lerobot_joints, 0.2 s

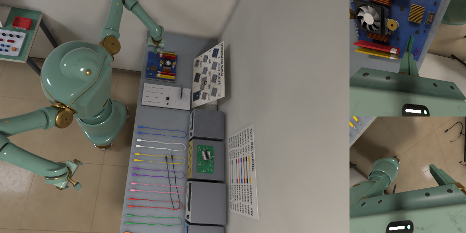R joints 38 143 -29 124 158 -84 25, 299 -457 276, 0 0 -100, 0 -100 0, 110. L joints 67 117 -71 127 118 -83 -33, 284 501 100, 0 0 -100, -93 -36 0, 1. Torso joints 232. Base. Camera 630 -348 1371, -1 34 -94, 90 41 14
{"right_j1.pos": 37.7, "right_j2.pos": 143.2, "right_j3.pos": -29.4, "right_j4.pos": 124.2, "right_j5.pos": 158.4, "right_j6.pos": -84.3, "right_j7.pos": 25.1, "right_grip.pos": 100, "left_j1.pos": 66.7, "left_j2.pos": 116.5, "left_j3.pos": -70.7, "left_j4.pos": 127.4, "left_j5.pos": 118.1, "left_j6.pos": -82.7, "left_j7.pos": -32.7, "left_grip.pos": 1, "t1.pos": 231.7, "forward.pos": 0.0, "left.pos": 0.0, "turn_left.pos": 0.0}

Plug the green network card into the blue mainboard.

{"right_j1.pos": 37.8, "right_j2.pos": 143.2, "right_j3.pos": -29.5, "right_j4.pos": 124.2, "right_j5.pos": 158.4, "right_j6.pos": -84.4, "right_j7.pos": 25.1, "right_grip.pos": 100, "left_j1.pos": 66.4, "left_j2.pos": 116.1, "left_j3.pos": -72.3, "left_j4.pos": 127.4, "left_j5.pos": 116.1, "left_j6.pos": -81.0, "left_j7.pos": -32.8, "left_grip.pos": 0, "t1.pos": 231.7, "forward.pos": 0.0, "left.pos": 0.1, "turn_left.pos": 0.0}
